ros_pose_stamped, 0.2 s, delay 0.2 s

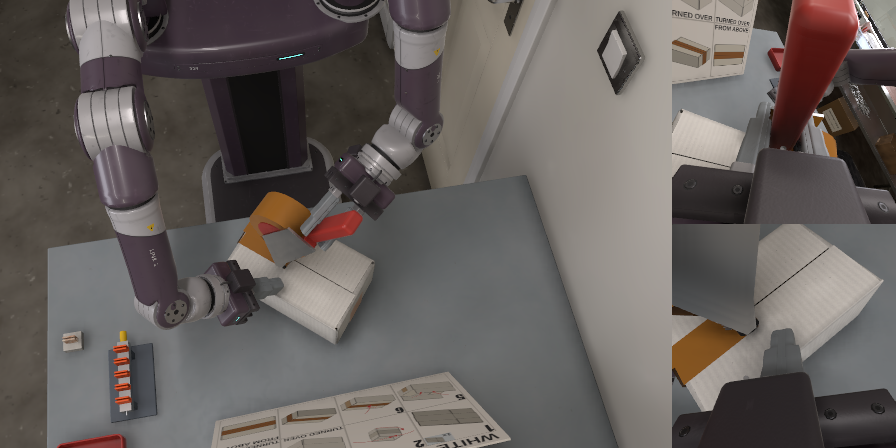R 499 -21 113, -22 72 -66, 95 30 1, 0. L 489 60 282, 52 -76 -38, -57 -65 50, 26. Base. Camera 895 4 1205, -41 9 -91, 18 98 1
right_pose: {position: {x: 0.4993, y: -0.0209, z: 0.1125}, orientation: {x: -0.537, y: -0.736, z: -0.246, w: 0.332}}
right_gripper: {position: 0.0000}
left_pose: {position: {x: 0.4895, y: 0.0599, z: 0.2822}, orientation: {x: 0.816, y: -0.162, z: 0.398, w: 0.388}}
left_gripper: {position: 0.0265}
base: {forward: 0.0000, left: 0.0000, turn_left: 0.000}

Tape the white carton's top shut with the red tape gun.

right_pose: {position: {x: 0.4980, y: -0.0199, z: 0.1060}, orientation: {x: -0.539, y: -0.736, z: -0.242, w: 0.331}}
left_pose: {position: {x: 0.5282, y: 0.1044, z: 0.2698}, orientation: {x: 0.817, y: -0.138, z: 0.377, w: 0.413}}
left_gripper: {position: 0.0004}
